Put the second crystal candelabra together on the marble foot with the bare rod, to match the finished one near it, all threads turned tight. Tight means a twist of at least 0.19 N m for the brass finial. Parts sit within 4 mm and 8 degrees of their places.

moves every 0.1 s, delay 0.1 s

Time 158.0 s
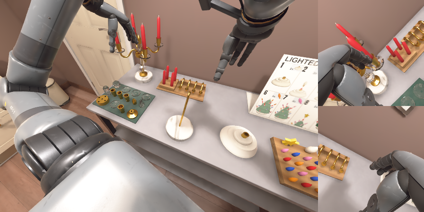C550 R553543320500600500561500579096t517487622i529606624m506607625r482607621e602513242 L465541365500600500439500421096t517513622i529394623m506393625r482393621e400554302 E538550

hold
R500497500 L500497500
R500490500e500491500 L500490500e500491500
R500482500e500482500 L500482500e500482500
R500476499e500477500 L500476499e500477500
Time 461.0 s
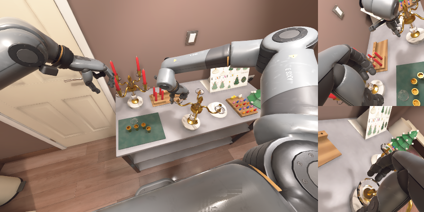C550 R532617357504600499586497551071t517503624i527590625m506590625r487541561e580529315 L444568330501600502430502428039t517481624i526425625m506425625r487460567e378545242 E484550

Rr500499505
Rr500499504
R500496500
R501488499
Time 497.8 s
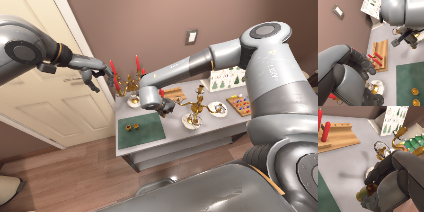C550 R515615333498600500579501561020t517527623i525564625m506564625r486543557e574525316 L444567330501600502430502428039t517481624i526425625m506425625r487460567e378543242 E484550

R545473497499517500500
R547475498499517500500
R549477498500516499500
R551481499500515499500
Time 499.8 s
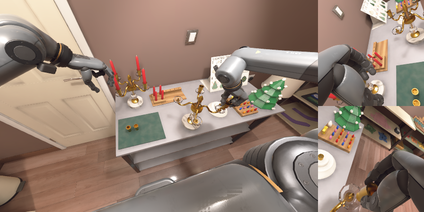C550 R590601334498600501600502502020t517527623i525563625m506564625r486543557e619525268 L444567330501600502430502428039t517481624i526425625m506425625r487460567e377543242 E484550

R500502504
R500502505499500499500
R500502505499500499500
R500502505499500499500
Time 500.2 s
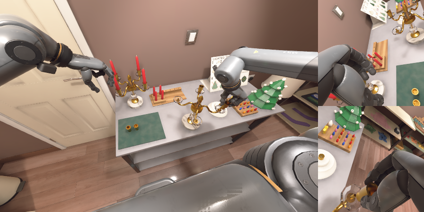C550 R590602336499600500600501502020t517527623i525563625m506564625r486543557e618525271 L444567330501600502430502428039t517481624i526425625m506425625r487460567e378543242 E484550

R500503505499500499500
R500503504499500499500
R500503502
R500504501
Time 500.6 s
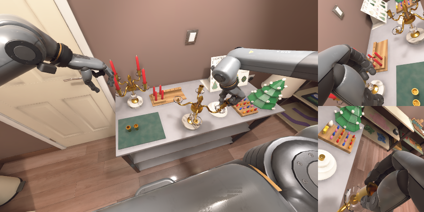C550 R590603337500600498600500502020t517527623i525563625m506564625r486543557e617525274 L444567330501600502430502428039t517481624i526425625m506425625r487460567e377543242 E484550

R500504500
R500503500
R500503500m500487494
R500504500
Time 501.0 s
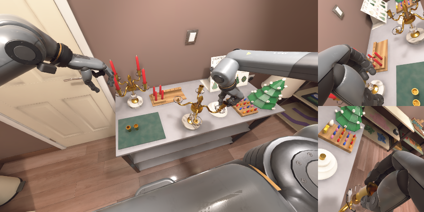C550 R590605338500600498600500502020t517527623i525563625m506564625r486543557e617525275 L444567330501600502430502428039t517481624i526425625m506425625r487460567e378543242 E484550

R500505500
R500505500
R500505499
R500505499
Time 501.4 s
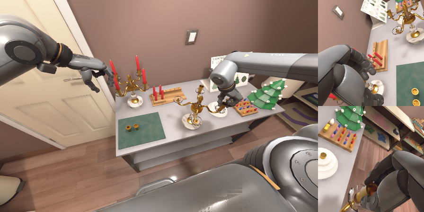C550 R590607338500600498600500502020t517527624i525563625m506564625r486543557e616525275 L444567330501600502430502428039t517481624i526425625m506425625r487460567e378543242 E484550

R500505500
R500505500
hold
R500499500
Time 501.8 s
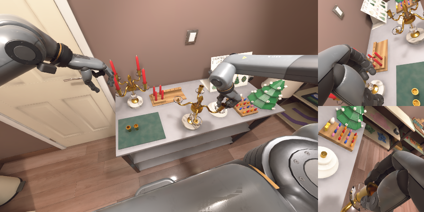C550 R590609338500600498600500502020t517527624i525563625m506564625r486543557e616526276 L444567330501600502430502428039t517481624i526425625m506425625r487460567e378543242 E484550

hold
hold
hold
hold
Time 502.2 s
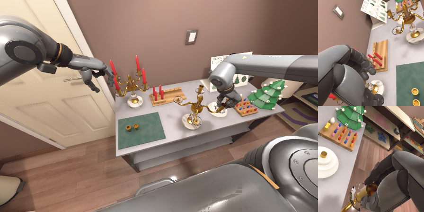C550 R590608338500600498600500502020t517527624i525563625m506564625r486543557e616526276 L444567330501600502430502428039t517481624i526425625m506425625r487460567e378543242 E484550

hold
Rt500512497i500495498m500492496
Rt500503500i500499500m500498500
R500500499t500499500i500501500m500501500
Rt500499500i500502500m500502500
Rt500499500i500502500m500502500
